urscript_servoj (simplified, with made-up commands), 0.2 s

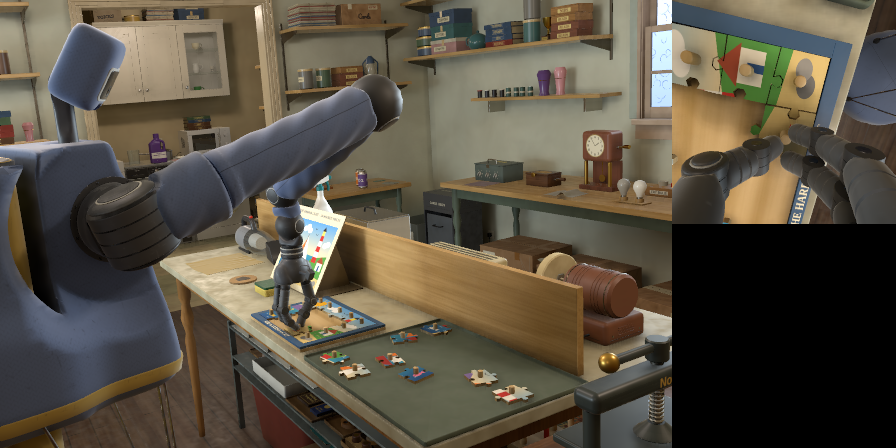R joints 110 8 -119 113 -58 9 14, 612 93 45, -2 1 -100, -100 3 2, 0, tips 0 -12 177, 15 14 179, -15 7 177. Torso joints 641. Base. Camera -372 -1386 656, 60 78 -20, 78 -62 -8
servoj([1.9149, 0.1403, -2.0827, 1.9637, -1.0143, 0.1649, 0.2384])
rq_move(254)
set_thumb([0.000, -0.012, 0.177])
set_index([0.015, 0.014, 0.179])
set_middle([-0.015, 0.007, 0.177])
set_torso([0.641])
set_base([0.000, 0.000, 0.0000])

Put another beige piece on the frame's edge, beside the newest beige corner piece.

servoj([1.9103, 0.1382, -2.0842, 1.9620, -1.0134, 0.1601, 0.2385])
rq_move(255)
set_thumb([0.000, -0.007, 0.175])
set_index([0.015, 0.006, 0.176])
set_middle([-0.015, 0.007, 0.176])
